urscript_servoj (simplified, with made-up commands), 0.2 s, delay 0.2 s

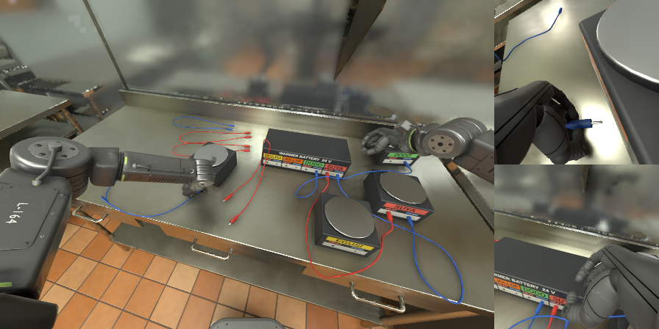R joints 92 81 -93 104 81 -40 58, 560 -357 210, 21 51 -84, 94 -34 3, 8, tips 15 24 90, 15 54 92, 6 36 62, -8 34 55, -18 33 50. L joints 90 30 -122 93 60 -74 157, 553 183 -2, 19 -22 -96, -24 -96 17, 7, tips 11 -24 90, 15 -50 91, 6 -37 55, -8 -36 48, -18 -34 44. Torso joints 794. Base. Head 0 45. Camera 135 -2 567, 71 0 -71, 0 -100 0
right: servoj([1.5993, 1.4123, -1.6171, 1.8143, 1.4095, -0.7003, 1.0153])
right: rq_move(228)
right: set_thumb([0.015, 0.024, 0.090])
right: set_index([0.015, 0.054, 0.092])
right: set_middle([0.006, 0.036, 0.062])
right: set_ring([-0.008, 0.034, 0.055])
right: set_little([-0.018, 0.033, 0.050])
left: servoj([1.5683, 0.5217, -2.1340, 1.6292, 1.0494, -1.2966, 2.7456])
left: rq_move(234)
left: set_thumb([0.011, -0.024, 0.090])
left: set_index([0.015, -0.050, 0.091])
left: set_middle([0.006, -0.037, 0.055])
left: set_ring([-0.008, -0.036, 0.048])
left: set_little([-0.018, -0.034, 0.044])
set_torso([0.794])
set_base([0.000, 0.000, 0.0000])
set_head([-0.0009, 0.7845])

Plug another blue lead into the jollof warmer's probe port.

right: servoj([1.5997, 1.4116, -1.6169, 1.8142, 1.4090, -0.7012, 1.0161])
right: rq_move(227)
right: set_index([0.014, 0.054, 0.091])
right: set_little([-0.018, 0.033, 0.049])
left: servoj([1.5648, 0.5276, -2.1357, 1.6516, 1.0403, -1.3021, 2.7646])
left: rq_move(231)
left: set_thumb([0.011, -0.026, 0.090])
left: set_index([0.014, -0.054, 0.093])
left: set_middle([0.006, -0.037, 0.054])
set_base([0.000, 0.000, -0.0004])
set_head([-0.0025, 0.7850])
